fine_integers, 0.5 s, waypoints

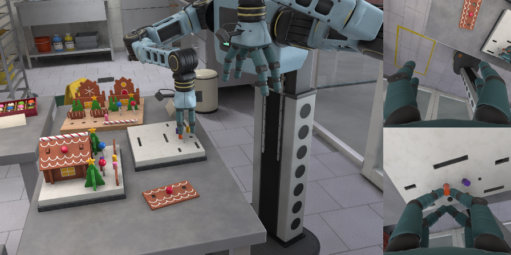R 337 16 65, -1 -2 -100, -57 -82 3, 6, tips 19 -11 131, 19 11 131, -19 5 130, -19 -6 130. L 358 329 300, 0 0 -100, 0 -100 0, 112, tips 19 66 131, 19 -66 131, -19 -66 131, -19 66 131. Base. Camera 916 945 563, -49 -77 -41, -83 56 -4
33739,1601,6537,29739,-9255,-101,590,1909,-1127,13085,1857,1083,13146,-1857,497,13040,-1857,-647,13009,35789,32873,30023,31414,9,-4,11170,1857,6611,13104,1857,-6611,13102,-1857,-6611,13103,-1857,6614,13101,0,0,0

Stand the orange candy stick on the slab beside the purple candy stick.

33733,1660,5238,29745,-9252,-95,0,1837,-173,12730,1557,-413,12449,-1857,-616,12506,-1857,473,12476,35788,32851,30029,31424,7,12,11170,1857,6611,13104,1857,-6611,13102,-1857,-6611,13103,-1857,6615,13101,4,14,0
